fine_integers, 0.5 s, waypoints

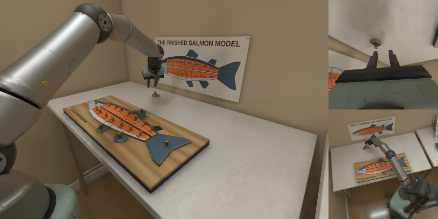R 772 -196 908, 50 20 -84, -37 93 0, 32. Base. Camera -146 -339 1172, 91 7 -42, 7 -100 -2
77242,-19554,90826,-4829,25367,1458,3157,0,0,0

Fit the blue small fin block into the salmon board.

81494,-20973,90332,-4181,25664,1087,3157,-7,-5,-3
